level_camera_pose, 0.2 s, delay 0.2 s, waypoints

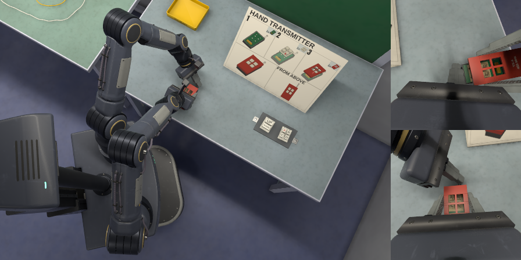R -28 1289 450, 33 78 53, 84 0 -53, 56. L 16 1314 496, 39 82 -43, -74 0 -67, 0. Base. Camera 1348, 0 98 21, 100 0 0
R493822362533578553584500447056 L504829374539582457426500433000 B500500500

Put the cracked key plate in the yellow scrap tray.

R491822354533578553585500447047 L503825374539582458426500432000 B500500499
